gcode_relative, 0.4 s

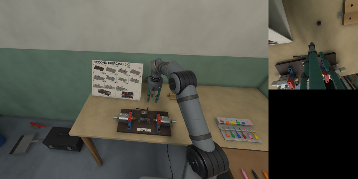R 657 97 75, 6 0 -100, 53 -85 3, 50. Base. Camera 24 176 716, 75 7 -66, 9 -100 0

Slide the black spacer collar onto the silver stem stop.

G91 G1 X84.3 Y-35.3 Z-21.9 A0.0 B-2.9 C1.6 S49.9
